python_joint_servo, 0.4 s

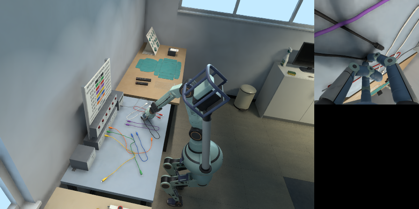R joints 17 5 130 -66 15 96, 401 -203 13, 33 -41 -85, 54 -66 53, 18, tips 0 27 108, 12 3 145, -11 3 144. Torso joints 104. Base. Camera 212 1174 1236, 6 -79 -61, -98 -16 10
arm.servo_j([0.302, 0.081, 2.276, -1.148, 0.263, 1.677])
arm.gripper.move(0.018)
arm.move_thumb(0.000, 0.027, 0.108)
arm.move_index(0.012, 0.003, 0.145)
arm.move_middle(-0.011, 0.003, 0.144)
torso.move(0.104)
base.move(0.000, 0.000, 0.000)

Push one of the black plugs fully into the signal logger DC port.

arm.servo_j([0.289, 0.038, 2.275, -1.023, 0.300, 1.572])
arm.gripper.move(0.003)
arm.move_thumb(0.000, 0.027, 0.105)
arm.move_index(0.000, 0.002, 0.139)
arm.move_middle(0.001, 0.001, 0.138)
